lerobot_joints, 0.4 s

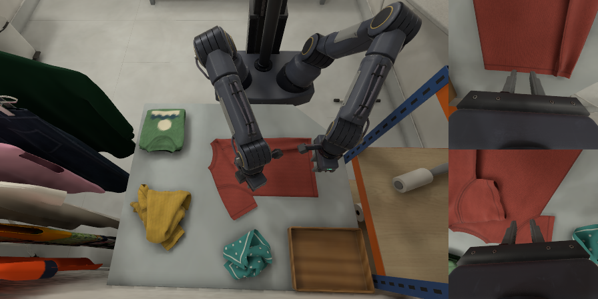R joints -17 51 -1 61 -19 75 -100, 591 -91 58, 0 0 -100, 84 54 0, 28. L joints -6 37 9 83 -27 68 -64, 525 148 57, -1 0 -100, -100 0 1, 28. Torso joints 385. Base. Camera 830 -150 817, -42 -3 -91, -3 100 -2
{"right_j1.pos": -16.8, "right_j2.pos": 50.5, "right_j3.pos": -1.0, "right_j4.pos": 61.0, "right_j5.pos": -19.3, "right_j6.pos": 75.1, "right_j7.pos": -100.1, "right_grip.pos": 25, "left_j1.pos": -6.4, "left_j2.pos": 37.0, "left_j3.pos": 9.1, "left_j4.pos": 82.5, "left_j5.pos": -27.0, "left_j6.pos": 68.5, "left_j7.pos": -64.1, "left_grip.pos": 25, "t1.pos": 384.6, "forward.pos": 0.0, "left.pos": 0.0, "turn_left.pos": 0.0}

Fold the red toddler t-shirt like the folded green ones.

{"right_j1.pos": -14.1, "right_j2.pos": 59.9, "right_j3.pos": -0.6, "right_j4.pos": 41.9, "right_j5.pos": -19.0, "right_j6.pos": 83.2, "right_j7.pos": -105.0, "right_grip.pos": 24, "left_j1.pos": -6.3, "left_j2.pos": 44.5, "left_j3.pos": 8.8, "left_j4.pos": 68.7, "left_j5.pos": -26.9, "left_j6.pos": 74.1, "left_j7.pos": -67.3, "left_grip.pos": 23, "t1.pos": 384.6, "forward.pos": 0.0, "left.pos": 0.0, "turn_left.pos": 0.0}
